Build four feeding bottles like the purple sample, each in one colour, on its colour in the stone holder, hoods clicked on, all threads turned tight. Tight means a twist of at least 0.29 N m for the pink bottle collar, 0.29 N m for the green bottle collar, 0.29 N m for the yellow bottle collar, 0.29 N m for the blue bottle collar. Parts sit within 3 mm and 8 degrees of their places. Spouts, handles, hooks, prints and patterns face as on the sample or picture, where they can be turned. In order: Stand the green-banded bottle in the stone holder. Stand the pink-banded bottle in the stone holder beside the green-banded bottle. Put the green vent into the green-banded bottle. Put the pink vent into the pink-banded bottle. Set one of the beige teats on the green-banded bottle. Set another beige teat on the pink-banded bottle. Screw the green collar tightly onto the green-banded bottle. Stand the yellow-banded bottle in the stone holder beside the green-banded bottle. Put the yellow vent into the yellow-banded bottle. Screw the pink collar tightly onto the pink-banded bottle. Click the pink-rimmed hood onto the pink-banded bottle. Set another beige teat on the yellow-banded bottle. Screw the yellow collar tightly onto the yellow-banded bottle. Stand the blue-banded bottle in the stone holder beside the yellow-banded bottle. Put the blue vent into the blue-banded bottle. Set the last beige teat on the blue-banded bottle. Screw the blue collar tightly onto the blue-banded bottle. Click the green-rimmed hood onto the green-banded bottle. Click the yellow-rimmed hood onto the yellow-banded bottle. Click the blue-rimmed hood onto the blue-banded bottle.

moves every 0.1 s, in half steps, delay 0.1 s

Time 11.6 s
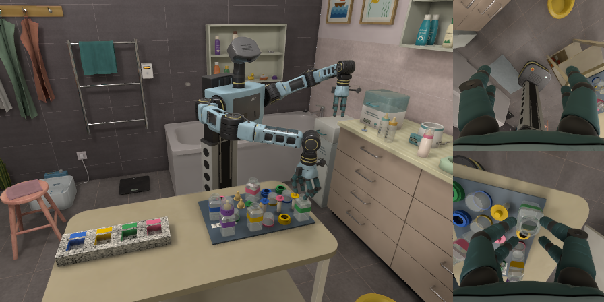C526 R576661486500600500549500413034t519475631i519525631m481525631r481475631e505601513 L647614606500600500469500405112t519566631i519434631m481434631r481566631e626585675

R498522501
R498514501
hold
hold
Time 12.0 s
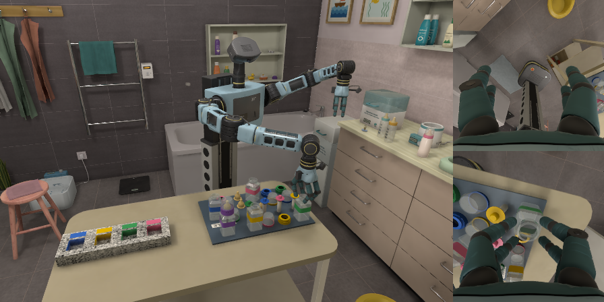C526 R577665485501600500549500413034t519475631i519525631m481525631r481475631e505603513 L647614606500600500469500405112t519566631i519434631m481434631r481566631e626585675

hold
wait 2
R494500500
hold
hold
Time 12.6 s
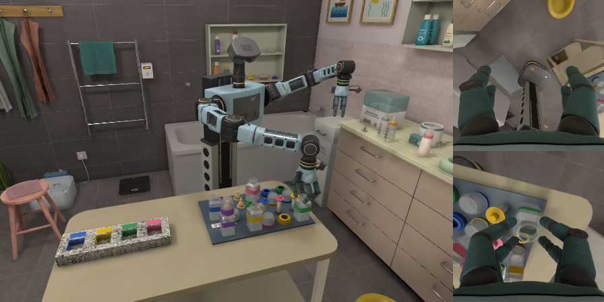C526 R577665485501600500549500413034t519475631i519525631m481525631r481475631e505603513 L647614606500600500469500405112t519566631i519434631m481434631r481566631e626585675

Rr500499501
R496500502
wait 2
R496502502r500498500
L497492499
Re505494502 L497482499e500484496
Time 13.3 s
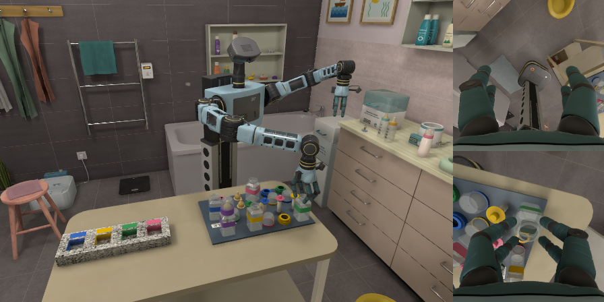C526 R576665485500600500549500413034t519475631i519525631m481525631r481475631e504603513 L647614606500600500469500405112t519566631i519434631m481434631r481566631e626585675

Re506488504 L497468499e500470496
Re509480505 L496460502e501460497
Re509478505 L496454502e501454497
Rr500498501e509476505 L496454502e501452497
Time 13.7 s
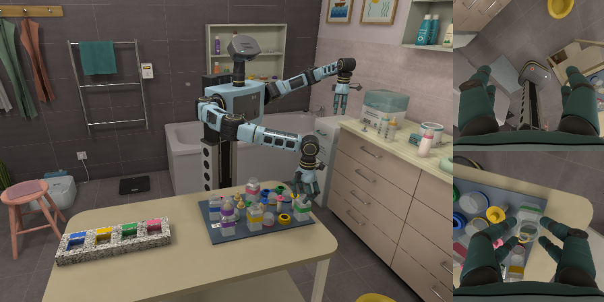C526 R576665485500600501549500413034t519475631i519525631m481525631r481475631e505601513 L647610605500600500469500405112t519566631i519434631m481434631r481566631e626582675

Re509478507 L496456502e501454497
L497462499e501464497
R498500501 L497472499e500470496
Le500484496
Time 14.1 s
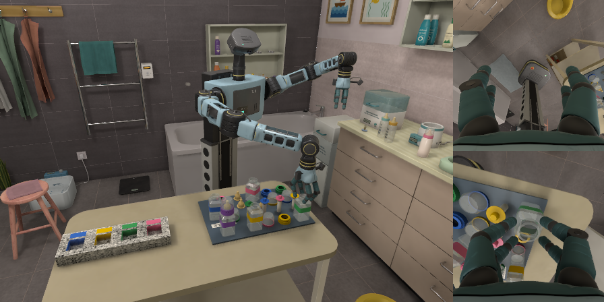C526 R576665485500600500549500413034t519475631i519525631m481525631r481474631e506598514 L647603606500600500469500405112t519566631i519434631m481434631r481566631e626575675

Rr500499500
hold
hold
Rt500505500i500496500m500496500r500505500
hold
